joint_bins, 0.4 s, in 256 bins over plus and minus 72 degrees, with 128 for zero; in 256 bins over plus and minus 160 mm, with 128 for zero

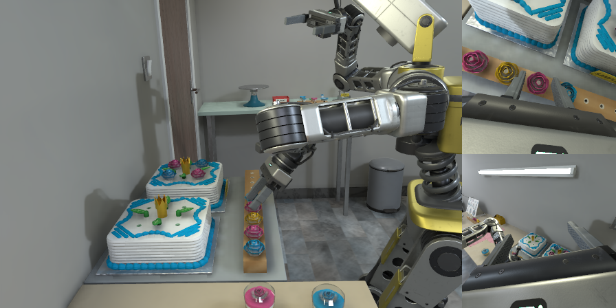R joints 81 47 -24 133 -98 64 19, 353 -71 1360, 57 82 -9, 80 -53 27, 110. L joints 90 40 -114 128 -140 93 123, 426 192 917, 57 31 -76, 47 -88 0, 52. Torso joints 430. Base. Camera 114 1044 1344, 38 -87 -31, -92 -38 -5

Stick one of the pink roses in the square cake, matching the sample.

128 128 128 128 128 128 128 255 125 127 126 126 124 126 129 121 128 128 128 128
